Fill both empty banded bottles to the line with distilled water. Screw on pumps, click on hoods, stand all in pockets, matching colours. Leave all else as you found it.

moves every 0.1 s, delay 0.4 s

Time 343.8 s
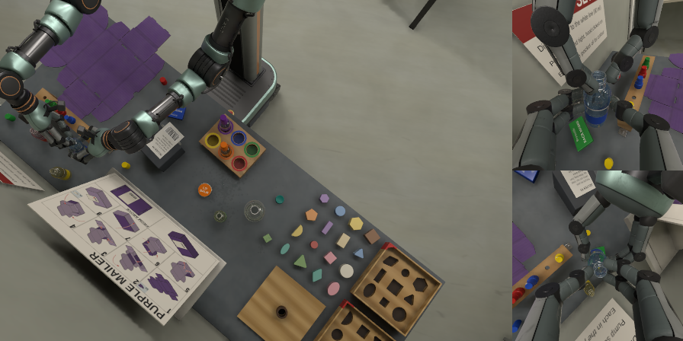C581 R363761314525591466523461411015t500484645i512518646m488516646e382720406 L368771311415553501517524595030t500523644i512476646m488476646e468755370

Ri500498500
Rt500499500
R501498503i500499500
R499493504
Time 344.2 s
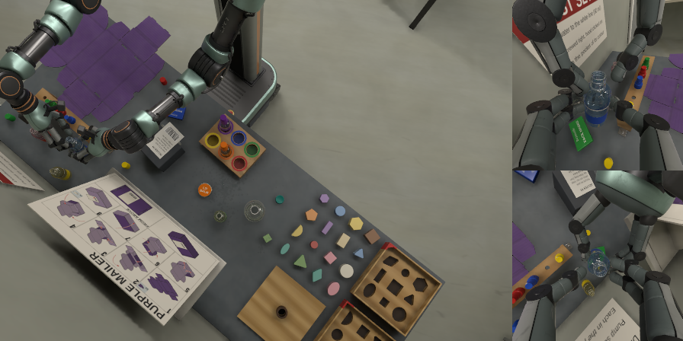C581 R363761314525591466523461411034t500475645i512526646m488525646e382720406 L368771311415553501517524595030t500523644i512476646m488476646e468755370

R497486507
R494474511 L501499504
R491469516500497501500 L503499508
R485480522500484506500 L507499514
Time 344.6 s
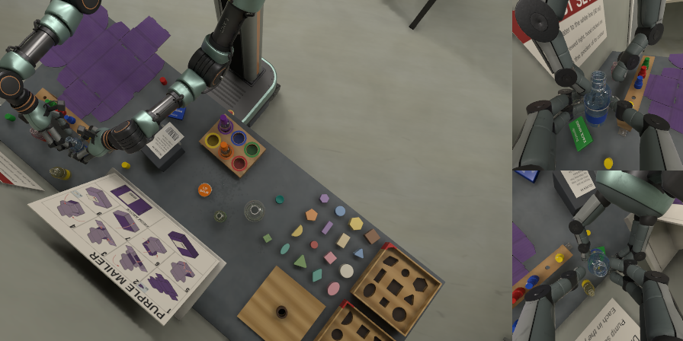C581 R363760315525591466523460411034t500474645i512525646m488525646e382720406 L368771311415553501517524596030t500523644i512476646m488476646e468755370

R481501526500469511500 L510498517
R481521526500459514500 L511499513
R483532525500454515500 L509499507
R486537523501453515500 L506499502
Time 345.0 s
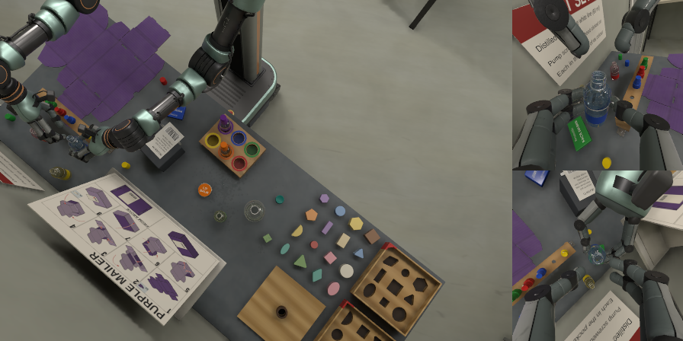C581 R359751320525591468532461414034t500474645i512525646m488525646e380720407 L369771313415553501517524595030t500523644i512476646m488476646e468757373

R487540522501451515500
R488540521502451515500
R488540520502451515500 Lm500524490
R489536518502453513500
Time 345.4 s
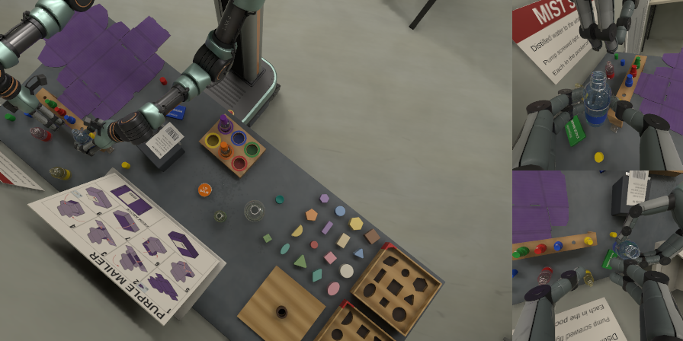C581 R351763330521596483582473450034t500474645i512525646m488525646e377722409 L372771317415553501517524596030t500523644i512476646m488476646e471759376

R489534517503457512500
R492524512502468509500
R495515508502479506500
R498505504501490503500
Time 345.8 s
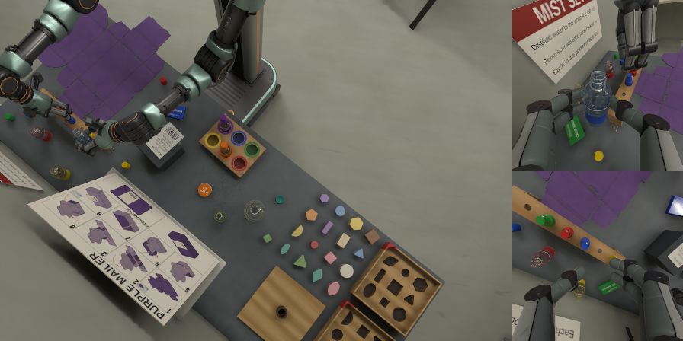C581 R346777337510599495599490506034t500474645i512525646m488525646e378725410 L372771317415553501517524596030t500523644i512476646m488476646e471759376

hold
hold
hold
hold
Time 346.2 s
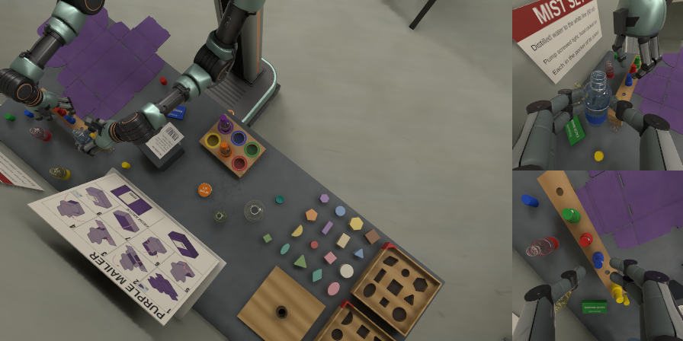C581 R342787341500600500589500546034t500474645i512525646m488525646e380729412 L372771317415553501517524595030t500523644i512476646m488476646e471759376

hold
hold
hold
hold
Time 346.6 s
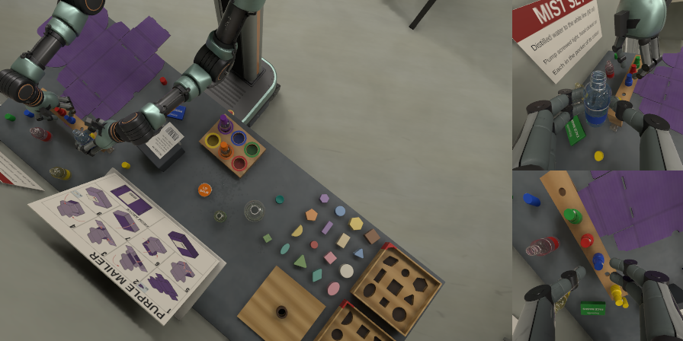C581 R342787341500600500589500546034t500474645i512525646m488525646e381729412 L372771317415553501517524595030t500523644i512476646m488476646e471759376

R501499502
hold
hold
hold
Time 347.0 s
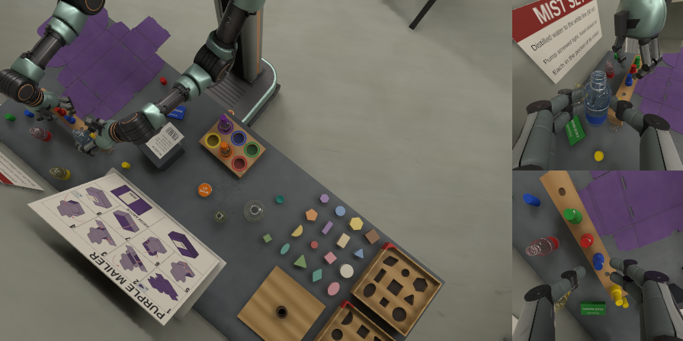C581 R342787341500600500589500546034t500474645i512525646m488525646e381729412 L372771317415553501517524595030t500523644i512476646m488476646e471759376

hold
hold
R501505501
R500512500
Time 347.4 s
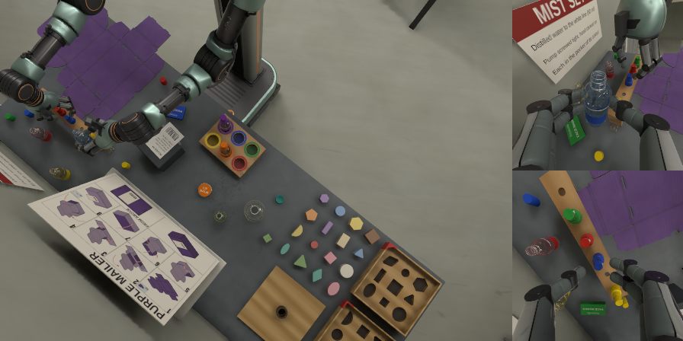C581 R342787341500600500589500546034t500474645i512525646m488525646e381730412 L372771317415553501517524595030t500523644i512476646m488476646e471759376

R500521500
R500525500499500500500t500504500i500496500m500496500
R500523501t500505500i500495500
R500516502t500505500m500495500
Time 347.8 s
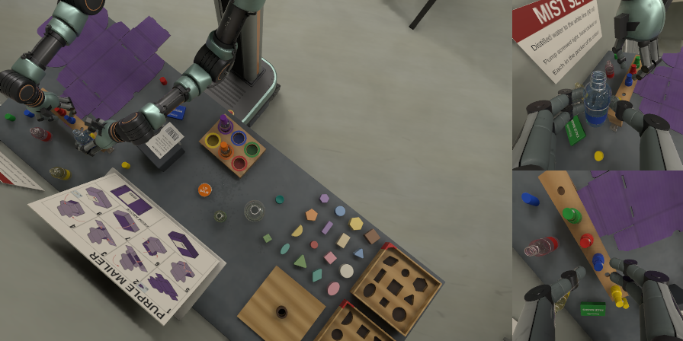C581 R343789341500600500589500546034t500474645i512525646m488525646e380729412 L372771317415553501517524595030t500523644i512476646m488476646e471759376

Rt500505500i500495500m500495500
Rt500505500i500495500m500496500
Rt500505500i500495500m500495500
R502499503t500505500i500495500m500495500
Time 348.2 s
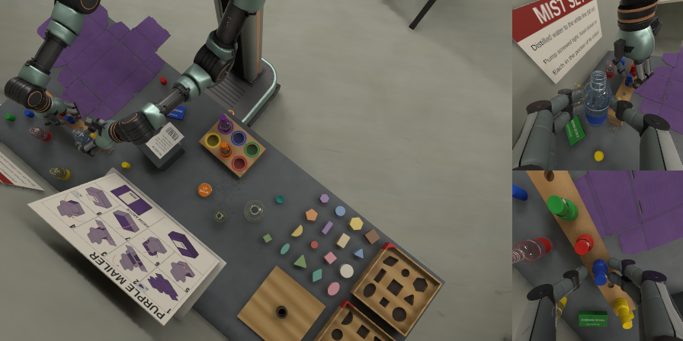C581 R342799340500600500589500546027t500478645i512521646m488522646e379726411 L372771317415553501517524596030t500523644i512476646m488476646e471759376

Rt500499500i500501500m500498500
Rt500511496i500492497m500492497
Rt500522489i500483493m500484493
Rt500526486i500479491m500481491
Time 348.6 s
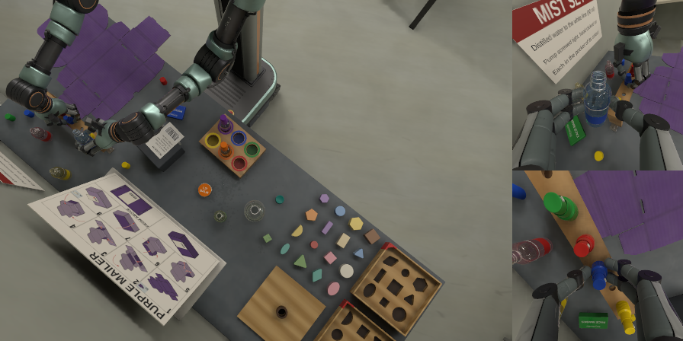C581 R342800340500600500589500546017t500483646i512517647m488517647e378725410 L372771317415553501517524595030t500523644i512476646m488476646e471759376

Rm500481492
Rt500525487i500480491m500479491
hold
Rt500525487i500479491m500478490
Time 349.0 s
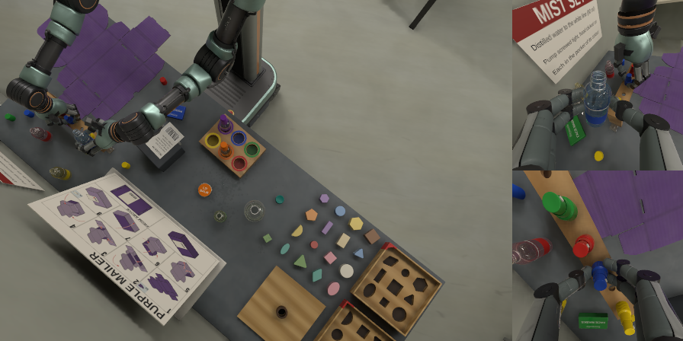C581 R342800340500600500589500546013t500486644i512515646m488516646e378725411 L372771317415553501517524596030t500523644i512476646m488476646e471759376

R501495502t500526486i500478490m500477490 L503500502500501500500
R501490502 L508503503501502499500
R501482502t500527485m500476489 L514510504501504498500
R501473503i500477490 L519521506502507496500
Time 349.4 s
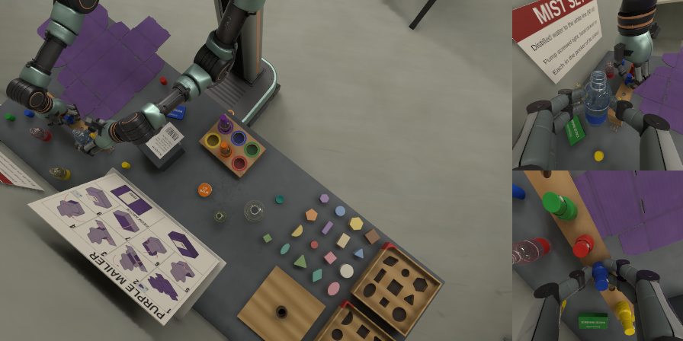C581 R342800340500600500589500546012t500486644i512515646m488516646e378726411 L372771317415553501517524595030t500523644i512476646m488476646e471759376

R501464502 L511528505503508494500
R502458502 L493528502504508492500
R502455501500501499500 L480520499503506493500i500523492m500525490
R502458500500504498500 L480511498502504495500
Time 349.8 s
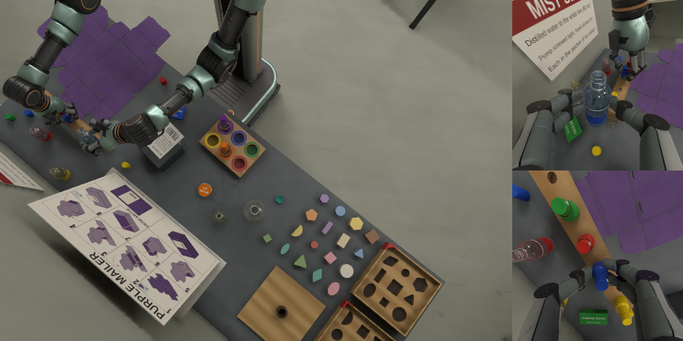C581 R342793340500600500589500546012t500486644i512514646m488516646e379728411 L377775318417555507523522595030t500523644i512476646m488476646e475760375

R504464499499508496500 L487504499501502497500
R507474498498513494500
R509481497498516493500
R510484497498517492500
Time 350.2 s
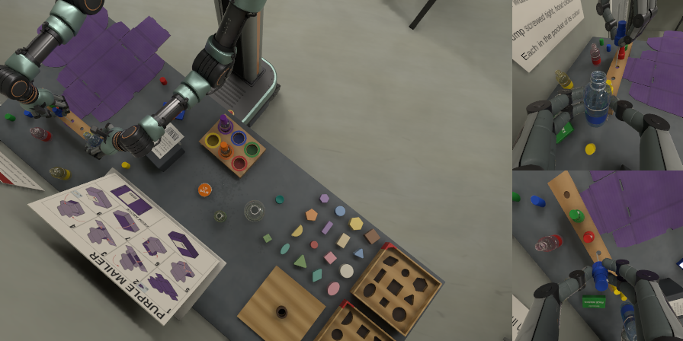C581 R342776340501600499590499543012t500486644i512514646m488516646e380727411 L372785318424562517533515593030t500523644i512476646m488476646e468755369

R509485496498517492500
R507484495498517492500
R508484495498518491500
R508484496498518491500
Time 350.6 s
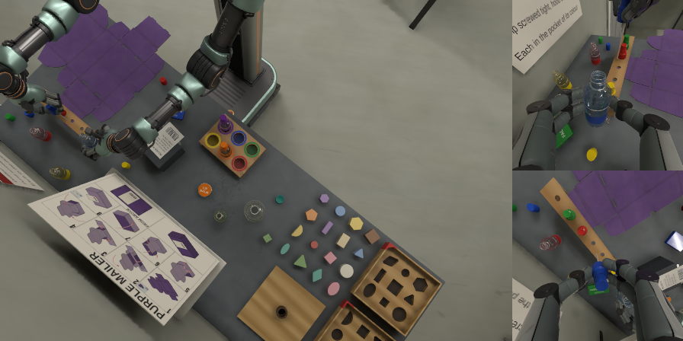C581 R346768338510599496597491524012t500486644i512514646m488516646e378724410 L371785318424563518534514593030t500523644i512476646m488476646e467754368

R509484495498517492500
R509483494498517492500 L501498502
R510485494498516491500
R510485493498517491500
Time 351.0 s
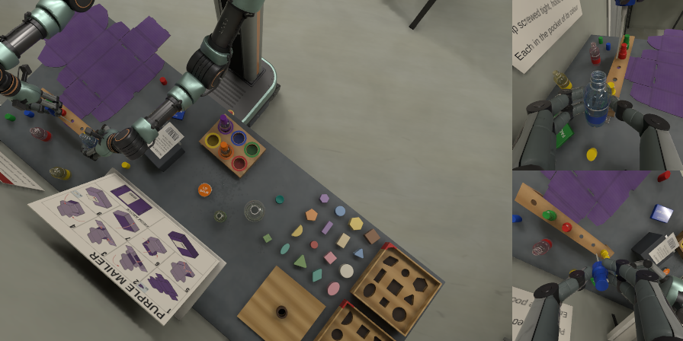C581 R348763336519598490598481503012t500486644i512514646m488516646e377722410 L371785318424563518534514593030t500523644i512476646m488476646e467754368

R510487493499516491500
R510488492499515492500
R509490493499512493500
R507493496499508495500
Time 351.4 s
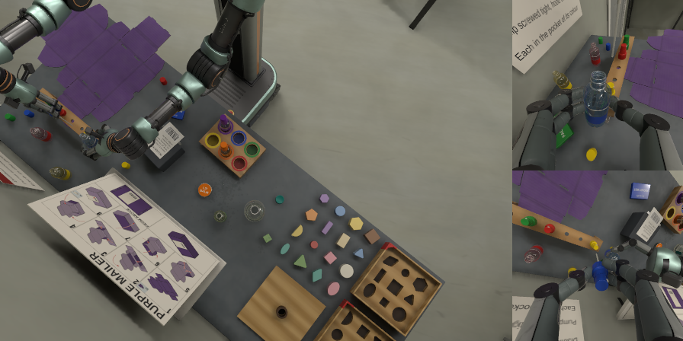C581 R353755332528594481592468477012t500486644i512514646m488516646e376722410 L371785318424563518534515593030t500523644i512476646m488476646e467754368

R504495499499504497500
hold
hold
hold
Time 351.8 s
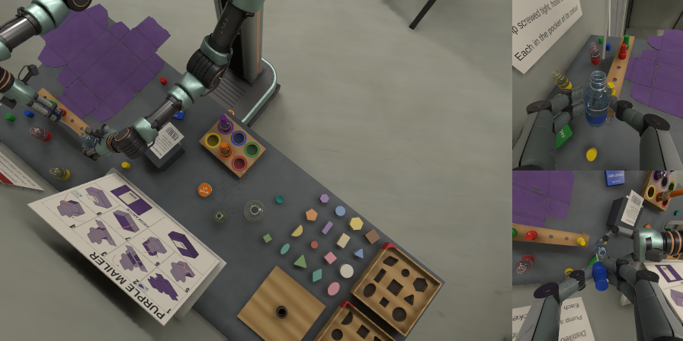C581 R356752329533591475584460463012t500486644i512514646m488516646e376721410 L371785318424563518534514593030t500523644i512476646m488476646e467754368

hold
hold
hold
hold
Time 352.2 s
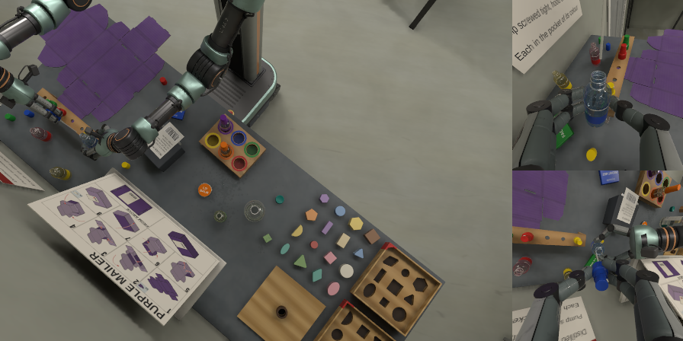C581 R356751329534590474582458461012t500486644i512514646m488516646e376722410 L371785318424563518534514593030t500523644i512476646m488476646e467754368

hold
hold
hold
hold
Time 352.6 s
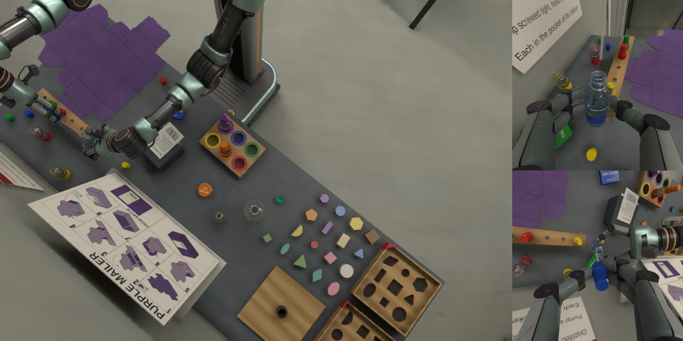C581 R356751329534590474582458461012t500486644i512514646m488516646e376722410 L371785318424563518534514593030t500523644i512476646m488476646e467754368

hold
hold
Rt500526486i500477489m500475488
hold
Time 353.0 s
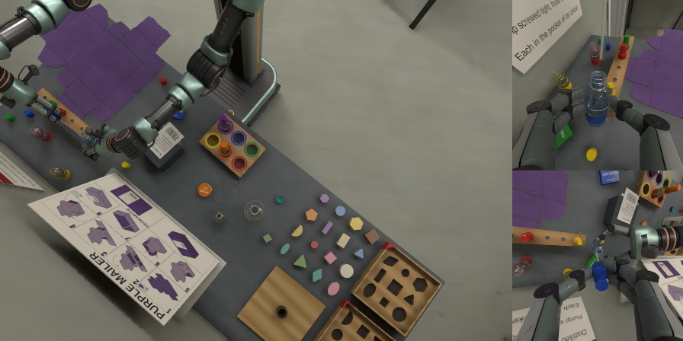C581 R356751329534590474582458461012t500486644i512514646m488516646e376722410 L371785318424563518534514593030t500523644i512476646m488476646e467754368

hold
hold
hold
hold
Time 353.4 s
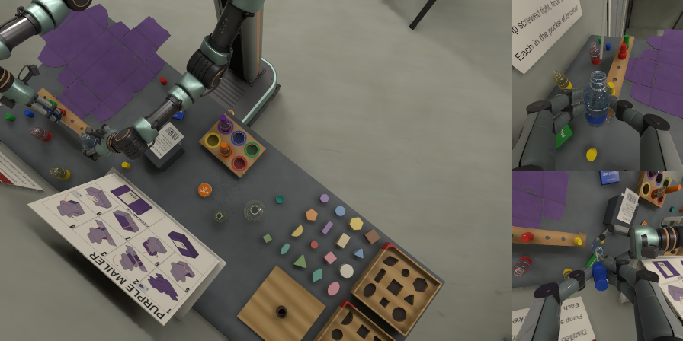C581 R356751329534590474582458461012t500486644i512514646m488516646e376722410 L371785318424563518534514593030t500523644i512476646m488476646e467754368

hold
hold
hold
hold
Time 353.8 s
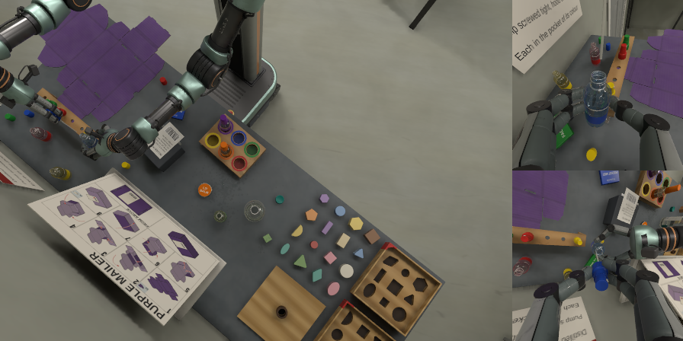C581 R356751329534590474582458461012t500486644i512514646m488516646e376722410 L371785318424563518534514593030t500523644i512476646m488476646e467754368

hold
hold
hold
hold
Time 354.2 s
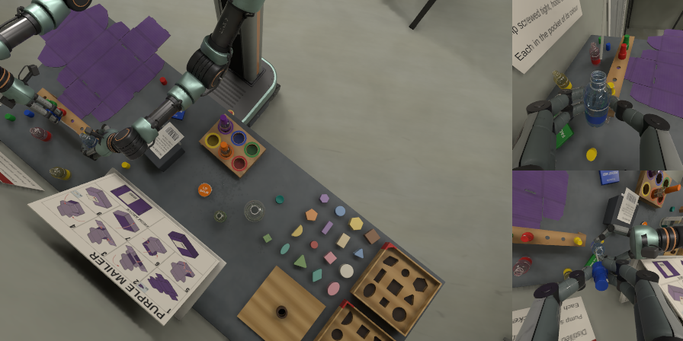C581 R356751329534590474582458462012t500486644i512514646m488516646e376722410 L371785318424563518534514593030t500523644i512476646m488476646e467754368

hold
Lt500472488i500523493m500526489
hold
hold
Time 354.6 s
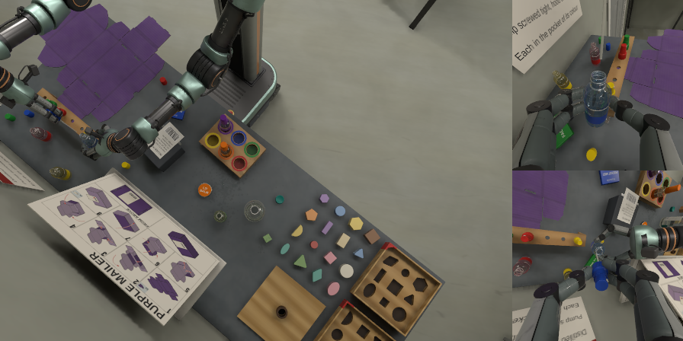C581 R356751329534590474582458462012t500486644i512514646m488516646e376722410 L371785318424563518534514593030t500523644i512476646m488476646e467754368

hold
hold
hold
hold
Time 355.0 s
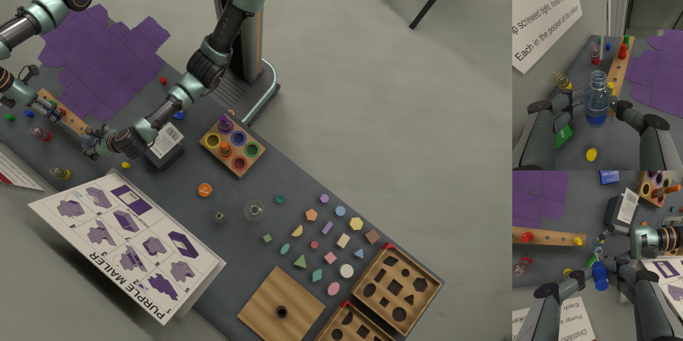C581 R356751329534590474582458462012t500486644i512514646m488516646e376722410 L371785318424563518534514593030t500523644i512476647m488477646e467754368

R505499500501501503500
R508499499502501505500
R513499497502501506500
R513499496502501507500
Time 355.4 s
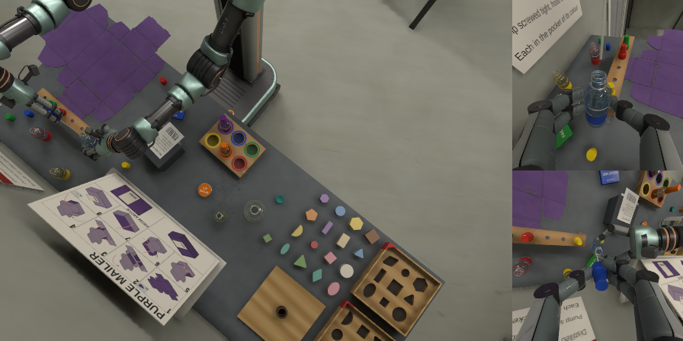C581 R356751329534590474582458462012t500486644i512514646m488516646e376722410 L371785318424563518534514593030t500523644i512476647m488477646e467754368

R512503496502501506500
R508506498
R504509499
R503511499
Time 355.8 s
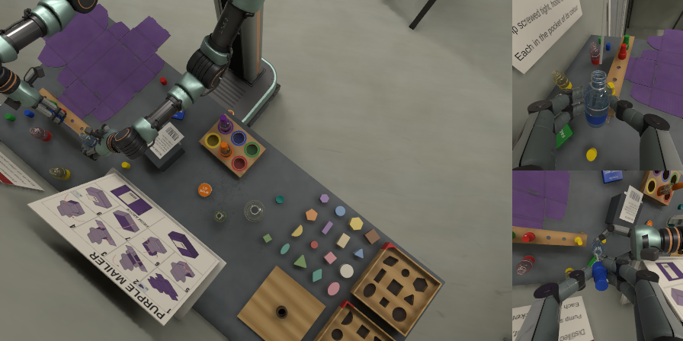C581 R360751327526593476585466459012t500486644i512514646m488516646e381723408 L371785318424563518534514593030t500523644i512476647m488477646e467754368

R503518498
R504524497
R505526496
R505524496
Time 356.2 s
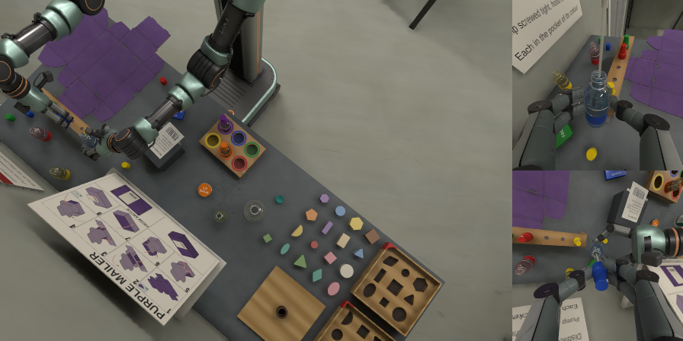C581 R362755326524594477585469458012t500486644i512514646m488516646e383723407 L371785318424563518534514593030t500523644i512476647m488477646e467754368

R505522497 Lt500470486i500524491m500523492
R504516498
R503511499
R503507500499500501500
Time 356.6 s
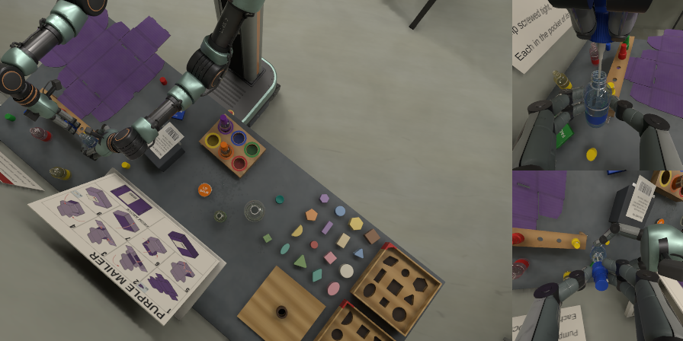C581 R364766323524594477585468458012t500486644i512514646m488516646e384725408 L371785318424563518534515593030t500523644i512476647m488477646e467754368

R502504501499497502500
R502502501498492502500
R501502501496481504500
R501502501493472507500
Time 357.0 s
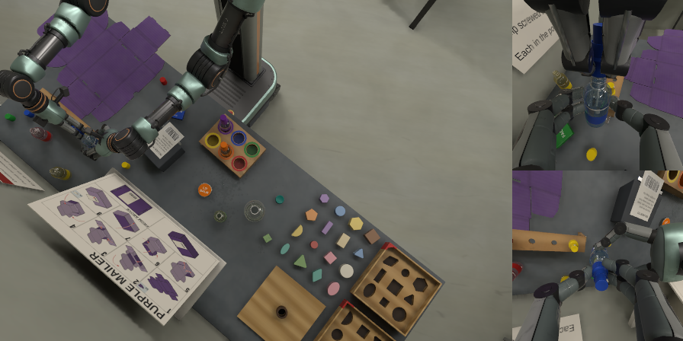C581 R365772322523594477585469458012t500486644i512514646m488516646e385726408 L371785318424563518534514593030t500523644i512476647m488476646e467754368

R501502501491465509500
R501501501490462510500
R501501501491461510500
R501501501491461510500
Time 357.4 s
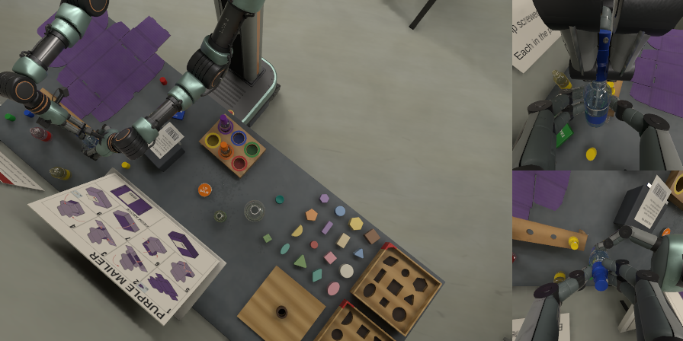C581 R365773322523595477594472481012t500486644i512514646m488516646e385725408 L371785318424563518534514593030t500523644i512476647m488476646e467754368

R501500500491462509500
R501501501491465508500
R500500501492470508500
R501500502494476506500
